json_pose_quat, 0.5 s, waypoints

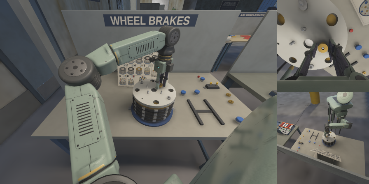R 537 -409 177, 0 0 -100, 18 -98 0, 35. Base. Head -34 40. Camera 226 -48 507, 63 -43 -64, -56 -83 0
{"arm": {"position": [0.537, -0.409, 0.177], "rotation": [0.000, 0.996, 0.092, 0.001], "gripper": 0.035}, "base": [0.000, 0.000, 0.000], "head": [-0.599, 0.699]}

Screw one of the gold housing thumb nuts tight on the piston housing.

{"arm": {"position": [0.538, -0.409, 0.177], "rotation": [0.000, 0.985, -0.171, 0.000], "gripper": 0.022}, "head": [-0.598, 0.699]}
